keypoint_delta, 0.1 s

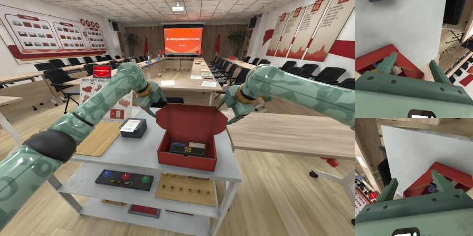R 215 249 465, -15 81 56, 21 58 -79, 89. L -89 249 519, 33 81 49, 47 -58 66, 86. Base. Head 4 31. Camera 463, 0 51 86, 100 0 0

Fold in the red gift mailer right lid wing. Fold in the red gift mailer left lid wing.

R483502491501502496496497503 L513502485499502497505497502 B500500500 E501500
